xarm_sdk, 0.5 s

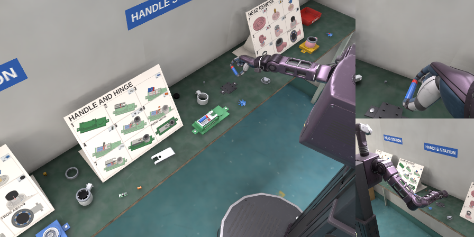R 502 -394 102, 47 23 -85, 85 -38 37, 29, tips 13 11 104, 12 67 105, 5 38 53, -9 36 47, -18 35 43. Base. Camera 140 624 1025, 36 -52 -78, -83 -56 0
arm.set_servo_cartesian([502.0, -394.0, 102.2, 156.7, -22.3, 74.9])
arm.set_gripper_position(310)
arm.move_thumb(12.5, 10.6, 104.4)
arm.move_index(12.3, 67.5, 105.1)
arm.move_middle(5.3, 37.8, 52.7)
arm.move_ring(-8.6, 35.5, 47.0)
arm.move_little(-18.3, 35.1, 42.7)
base.move(0.0, 0.0, 0.0)

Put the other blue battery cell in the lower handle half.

arm.set_servo_cartesian([496.8, -402.6, 104.7, 154.6, -33.8, 57.8])
arm.set_gripper_position(153)
arm.move_thumb(13.4, 23.4, 102.7)
arm.move_index(13.3, 56.2, 104.2)
arm.move_middle(5.3, 37.8, 52.6)
arm.move_ring(-8.9, 34.9, 47.5)
arm.move_little(-18.0, 35.2, 42.6)
base.move(0.0, -0.1, 0.0)
